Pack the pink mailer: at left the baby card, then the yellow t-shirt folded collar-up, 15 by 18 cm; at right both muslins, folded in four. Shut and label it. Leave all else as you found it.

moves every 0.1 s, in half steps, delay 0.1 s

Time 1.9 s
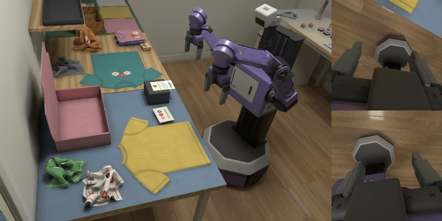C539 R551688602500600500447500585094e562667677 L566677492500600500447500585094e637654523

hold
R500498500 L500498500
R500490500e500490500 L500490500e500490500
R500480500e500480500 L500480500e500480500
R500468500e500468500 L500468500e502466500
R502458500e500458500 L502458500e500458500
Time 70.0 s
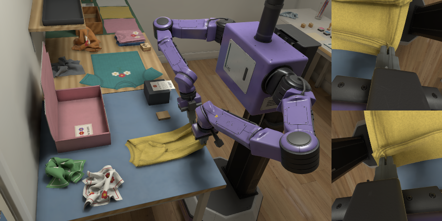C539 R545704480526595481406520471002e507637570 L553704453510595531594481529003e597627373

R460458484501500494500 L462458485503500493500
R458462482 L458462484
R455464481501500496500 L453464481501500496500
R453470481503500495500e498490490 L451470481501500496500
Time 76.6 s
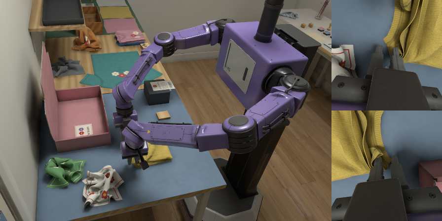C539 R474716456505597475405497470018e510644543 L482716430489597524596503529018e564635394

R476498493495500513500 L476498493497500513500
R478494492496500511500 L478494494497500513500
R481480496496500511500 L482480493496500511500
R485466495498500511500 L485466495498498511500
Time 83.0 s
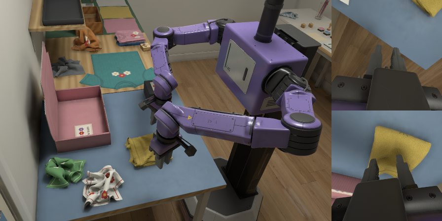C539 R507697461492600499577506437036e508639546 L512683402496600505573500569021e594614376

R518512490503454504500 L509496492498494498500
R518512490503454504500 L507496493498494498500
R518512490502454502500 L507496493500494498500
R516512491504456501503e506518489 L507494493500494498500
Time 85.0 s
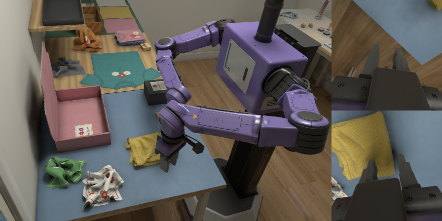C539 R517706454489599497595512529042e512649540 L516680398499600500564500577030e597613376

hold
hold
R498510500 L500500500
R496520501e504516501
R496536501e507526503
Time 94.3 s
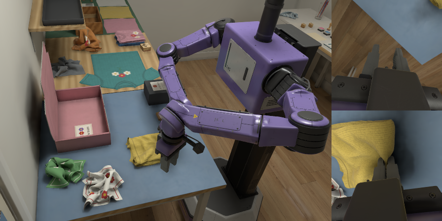C539 R513720454472596491591529528006e514656540 L516680397499600500564500576030e597612376

R489464496500500500490e494486501
R487448497e492480502
R485436495e491474498
R483434495e490468500
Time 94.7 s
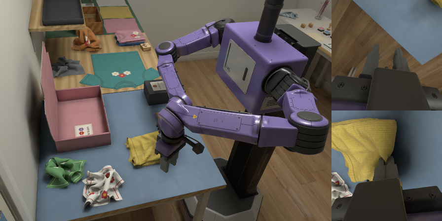C539 R511712453472596491591529528005e513653540 L516680397499600500564500577030e597612376

R480440494e491470498
R478444494e493472495
R476450493502500498500
R474452491
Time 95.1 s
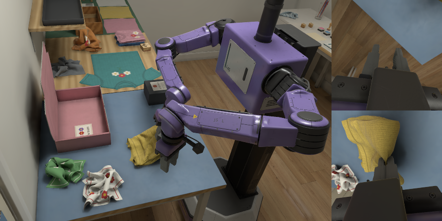C539 R507701452472596491592529528005e511648540 L516680397499600500564500577030e597613376

R472456491501500496500
R469456490501500494500
R469456490503500493500e500482492
R470454492503500493500e502482487
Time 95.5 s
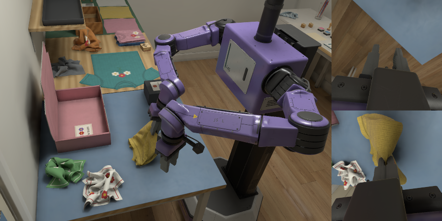C539 R501693450476597492592525528004e511643538 L516680397499600500564500577030e597613376

R472454491503500493500
R472450493502502491500
R474446495502504489500
R473442497502508487500
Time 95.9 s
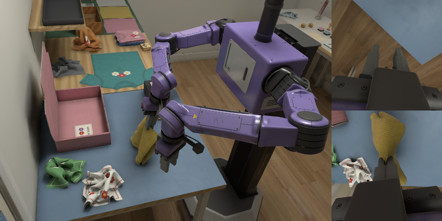C539 R496685449481598494594520528004e511638536 L516680397499600500564500576030e597612376

R475440497502510487500e504470481
R477442499502512487500
R482454500502510489500
R486466501502510491500
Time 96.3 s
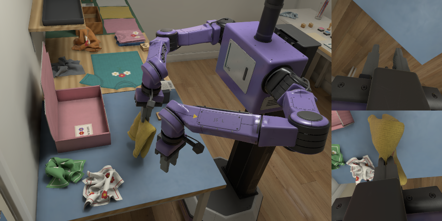C539 R492674448488599496597512522004e512633533 L516680397499600500564500576030e597612376

R494482501
R498490500
hold
hold
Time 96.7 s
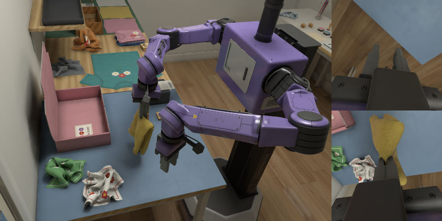C539 R491672448490599497598510519004e512631532 L516680397499600500564500576030e597612376

hold
hold
hold
hold
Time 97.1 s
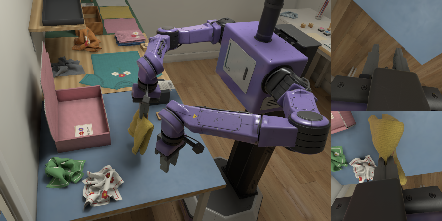C539 R491672448490599497598510519004e512631532 L516680397499600500564500577030e597612376

hold
hold
hold
hold
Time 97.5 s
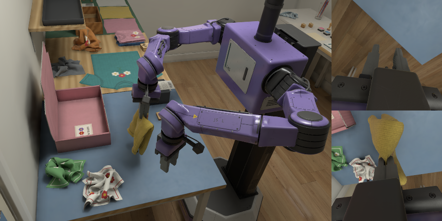C539 R491672448490599497598510519004e512631532 L516680397499600500564500577030e597612376

hold
hold
hold
hold
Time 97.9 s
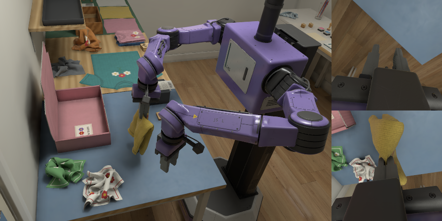C539 R491672448490599497598510519004e512631532 L516680397499600500564500577030e597612376

hold
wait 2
R498500502500502500500
R498498502500504500500
R497496505500508500500
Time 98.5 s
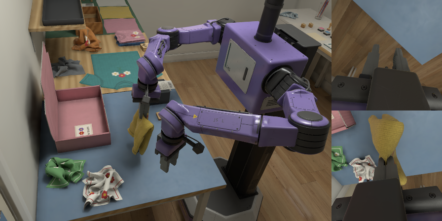C539 R491672449490599497598510519004e512631532 L516680397499600500564500576030e597612376

R499494504498512498500
R497494507498516498500
R498492509498520498500
R496490511498524500500
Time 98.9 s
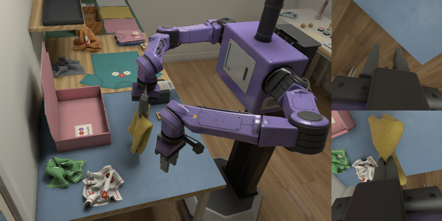C539 R491671449491600497599510511004e512630533 L516680397499600500564500576030e597612376

R494488511498528500500
R494488511498532498500e498492509
R493486514498534498500
R493486514496536499500
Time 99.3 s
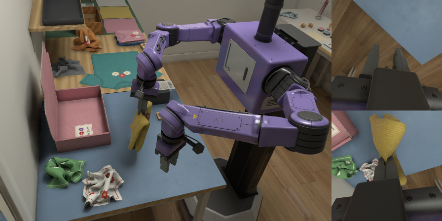C539 R490669451490600497599509494004e511628535 L516680397499600500564500577030e597613376

R493484516496538499500
R491484518496540499500
R491484518496542499500
R491484518496544499500e495484515
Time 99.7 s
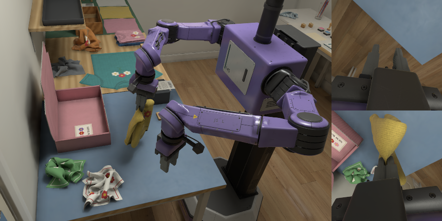C539 R488667454490599497595508470004e510624538 L516680397499600500564500577030e597613376

R491484518496546499500e495486515
R491484518495546497500
R489486518496546499500
R489484518496546499500
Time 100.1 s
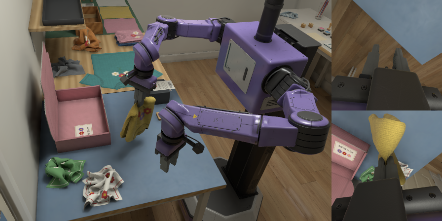C539 R487664457490599497583506445004e509621541 L516680397499600500564500576030e597612376

R489484518496546499500
R489484518497546496500
R489484518498546498500e501484514
R489486518496544499500
